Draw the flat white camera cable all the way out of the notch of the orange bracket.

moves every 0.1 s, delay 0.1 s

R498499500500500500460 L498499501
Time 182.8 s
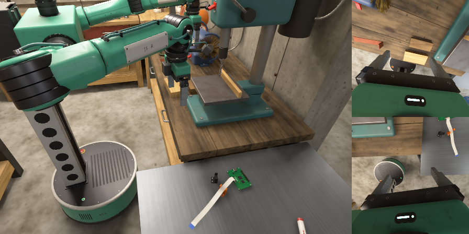C540 R498600404500600500534500406110e429549340 L517599531500600500534500406110e442564583

R499499495500499500460
R501499486500498500460
R503501475500497500460
R504504465500496500465e493525491
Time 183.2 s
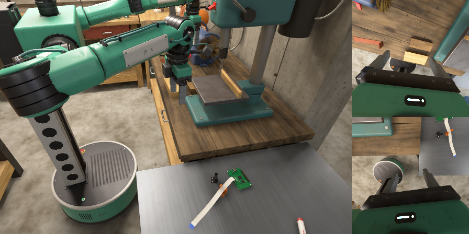C540 R499600399500600501536501407057e429552339 L517600531499600500534500406110e442564583

R505508458499495500500e483503493
R505511453499494500500e478487496
R505513451499494500500e481488497
R505517452499494500500
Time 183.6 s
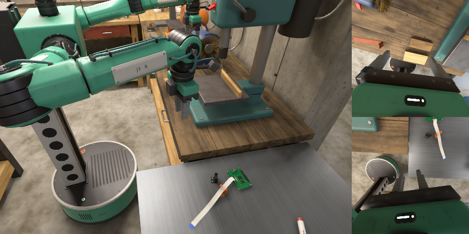C540 R502604380500600501544501410033e421555336 L517599531499600500534500406110e442564583

R506522453499494500500
R507524453499494499500
R506526455499494499500
R505528458499493500500
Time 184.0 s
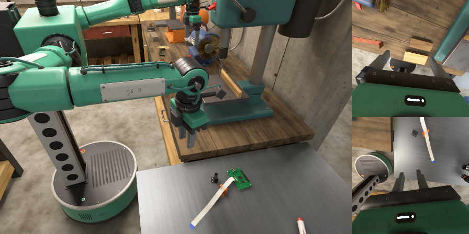C540 R506615359500600501552501414033e416553335 L517600531499600500534500406110e442564583

R505531460499493500500
R505534462500494500500
R505537465500494499500
R504539468499494499500
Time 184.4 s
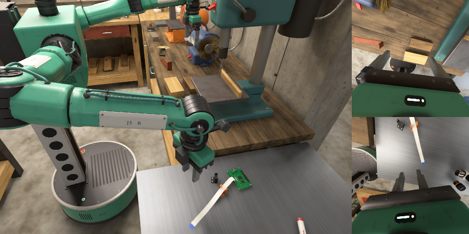C540 R509630341500600501560501420033e417556334 L517599531499600500534500406110e442564583

R503542473499494500500
R503545478499494500500
R502543484499494499500
R501538490500495499500
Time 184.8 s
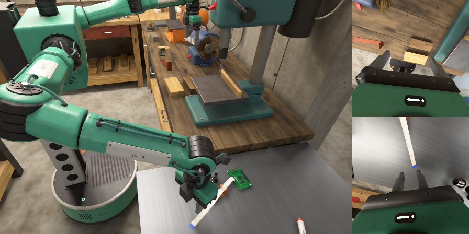C540 R511649329500600500567500426033e422563334 L517599531499600500534500406110e442564583

R500529495500496500500
R499521498
R498511500499499499500
R498503501
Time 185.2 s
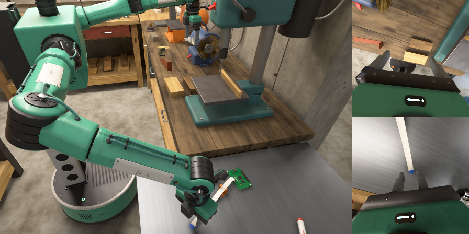C540 R511662327500600500571500430033e425569334 L517600531499600500534500406110e442564583

hold
R499498501500500500500
hold
hold
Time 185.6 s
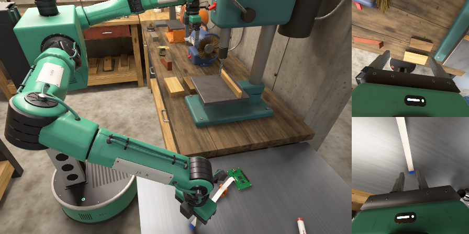C540 R511662327500600500571500430033e425569334 L517599531499600500534500406110e442564583

hold
hold
R498497501
hold
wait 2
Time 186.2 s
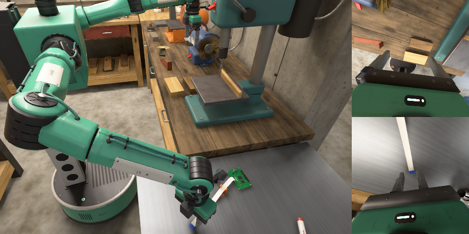C540 R511662327500600500571500430033e425569334 L517599531499600500534500406110e442564583

R499500501
R499502500
R499503500
R500503501
R500503500
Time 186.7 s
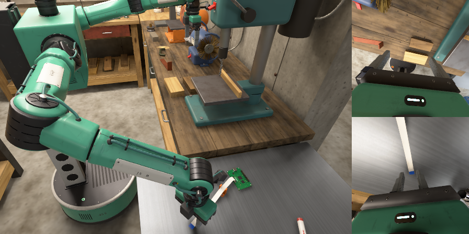C540 R511663327500600500571500430033e426570334 L517599531499600500534500406110e442564583

R499504500
R499504500
R499504501
R499503501
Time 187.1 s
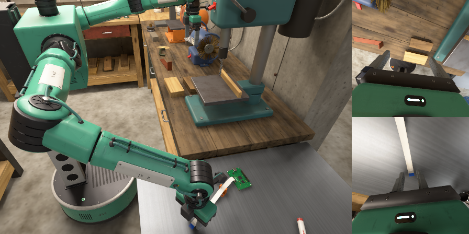C540 R511665327500600500571500430033e426571334 L517599531499600500534500406110e442564583

R499503501
R499502500
R499502500
R499501501
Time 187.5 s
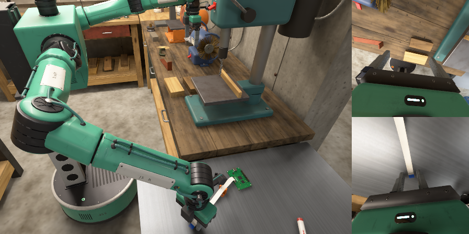C540 R512667327500600500571500430033e427572335 L517599531499600500534500406110e442564583

R499501501
R499501501
R499502500
R498502500
